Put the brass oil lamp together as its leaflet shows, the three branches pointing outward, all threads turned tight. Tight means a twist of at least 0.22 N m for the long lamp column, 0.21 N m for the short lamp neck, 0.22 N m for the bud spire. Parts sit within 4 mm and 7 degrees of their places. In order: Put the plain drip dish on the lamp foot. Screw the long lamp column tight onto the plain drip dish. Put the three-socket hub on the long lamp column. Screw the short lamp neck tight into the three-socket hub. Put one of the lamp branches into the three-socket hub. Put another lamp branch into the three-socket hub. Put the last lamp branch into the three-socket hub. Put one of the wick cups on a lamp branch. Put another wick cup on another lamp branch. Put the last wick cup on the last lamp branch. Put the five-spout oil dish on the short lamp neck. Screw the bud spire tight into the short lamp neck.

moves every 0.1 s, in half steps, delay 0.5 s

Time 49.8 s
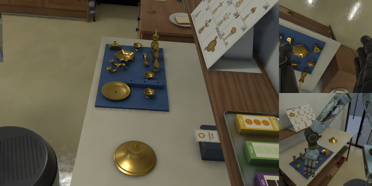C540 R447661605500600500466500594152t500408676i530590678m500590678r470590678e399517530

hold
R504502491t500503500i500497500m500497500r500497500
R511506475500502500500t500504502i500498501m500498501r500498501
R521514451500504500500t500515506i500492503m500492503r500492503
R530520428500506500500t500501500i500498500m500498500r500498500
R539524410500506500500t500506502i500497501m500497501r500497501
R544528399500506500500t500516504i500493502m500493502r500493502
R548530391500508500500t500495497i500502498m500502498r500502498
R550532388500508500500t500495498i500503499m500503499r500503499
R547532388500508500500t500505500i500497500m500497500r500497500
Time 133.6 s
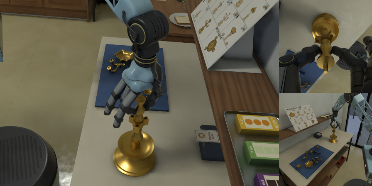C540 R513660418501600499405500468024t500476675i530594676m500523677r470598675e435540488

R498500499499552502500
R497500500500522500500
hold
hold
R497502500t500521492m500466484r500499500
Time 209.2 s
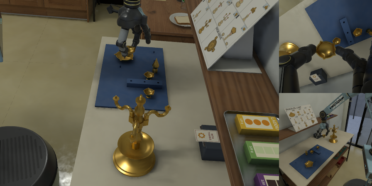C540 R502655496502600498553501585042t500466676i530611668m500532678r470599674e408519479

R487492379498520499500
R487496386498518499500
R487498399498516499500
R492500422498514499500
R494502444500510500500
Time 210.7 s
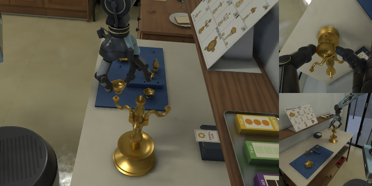C540 R494647432503600496579500561042t500466676i530611668m500532678r470599674e397519461

R500514500
R500510500
R500510500
hold
R499502502
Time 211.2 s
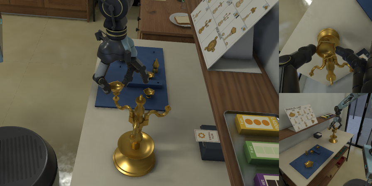C540 R492651434503600496579500561042t500466676i530611668m500532678r470599674e397519462

hold
hold
hold
R500504500
R500506500
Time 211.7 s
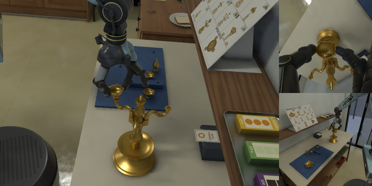C540 R492654434503600496579500561042t500466676i530611668m500532678r470599674e398520461

R500508500
R500506500
hold
hold
hold
Rt500502499m500496499
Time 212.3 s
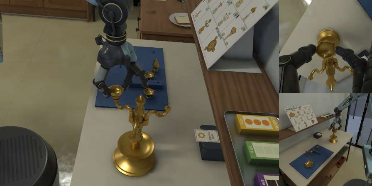C540 R492655434503600496579500561042t500466676i530611668m500532678r470599674e399520461

Rt500500501m500499500
Rt500499500m500501500
hold
Rt500499500m500501500
Rm500501500
R500500500t500495500i500501499m500505500r500502499
Rt500491500i500507495m500509500r500512493
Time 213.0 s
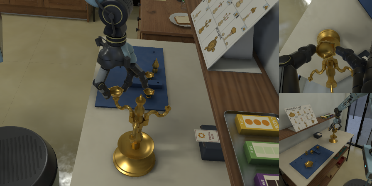C540 R492656434503600496579500561044t500465676i530611668m500532678r470599674e399520461

Ri500509493r500515491
R500498500i500510492r500515491
R500486500i500508493r500511492
R499472502i500506495r500509493
R499460502r500508494
